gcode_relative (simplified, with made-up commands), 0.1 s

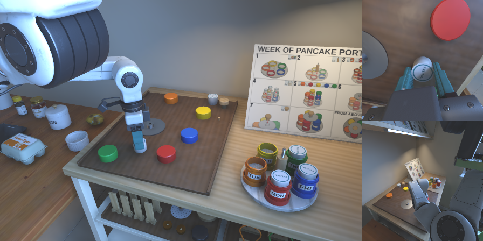R 611 80 46, 0 0 -100, -86 -50 0, 41. Base. Camera 51 -287 531, 79 31 -54, 33 -94 -5

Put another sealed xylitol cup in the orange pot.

G91 G1 X0.1 Y0.1 Z2.7 A0.0 B0.0 C0.0 S34.5
